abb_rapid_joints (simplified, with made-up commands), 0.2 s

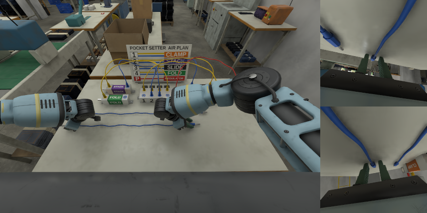R joints 110 4 -124 83 82 -103 -9, 464 -164 815, 1 -74 -67, 100 1 0, 28. L joints 112 52 -126 100 54 -94 -29, 454 479 816, -1 74 -68, -100 -2 -1, 28. Torso joints 433. Base. Head 0 52. Camera 174 0 1336, 61 0 -79, 0 -100 0
T_ROB_R: MoveAbsJ [110.0,4.4,-124.2,83.0,82.0,-102.9,-9.2], v10, fine, tool0;
T_ROB_R: g_MoveTo 27.9;
T_ROB_L: MoveAbsJ [112.1,51.6,-126.1,99.8,54.5,-93.8,-29.2], v10, fine, tool0;
T_ROB_L: g_MoveTo 28.4;
Set_torso [432.7];
Set_base [0.0,0.0,0.0];
Set_head [0.0,52.1];

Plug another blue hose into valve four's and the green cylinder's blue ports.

T_ROB_R: MoveAbsJ [110.0,4.4,-124.2,83.0,82.0,-102.8,-9.2], v10, fine, tool0;
T_ROB_R: g_MoveTo 0.0;
T_ROB_L: g_MoveTo 0.4;
